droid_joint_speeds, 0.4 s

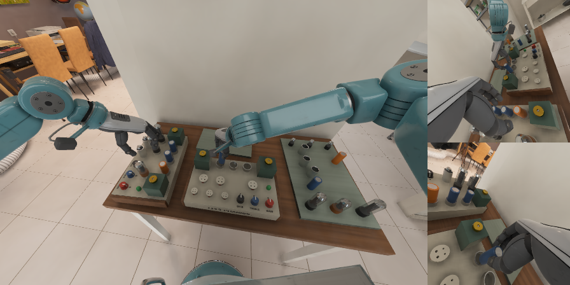R joints 106 30 -113 117 49 -65 90, 483 -76 135, 0 0 -100, 98 19 0, 20, tips 15 29 124, 22 64 125, 4 64 126. L joints 70 53 -53 114 88 -74 -11, 460 175 215, 1 1 -100, -43 90 0, 45, tips 15 -17 124, 21 -77 125, 4 -77 125. Torso joints 315. Base. Head -6 47. Camera 145 -8 551, 68 -7 -73, -11 -99 0

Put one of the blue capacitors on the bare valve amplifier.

[-0.02, -0.06, 0.01, -0.03, -0.01, -0.03, 0.03, 0.95, 0.000, 0.000, 0.000, 0.000, 0.000, 0.000, 0.000, 0.000, 0.000, 0.00, 0.00, 0.00, 0.00, 0.00, 0.00, -0.01, 0.53, 0.000, 0.000, 0.000, 0.000, 0.000, 0.000, 0.000, 0.000, 0.000, 0.000, 0.000, 0.000, 0.000, 0.00, 0.00]
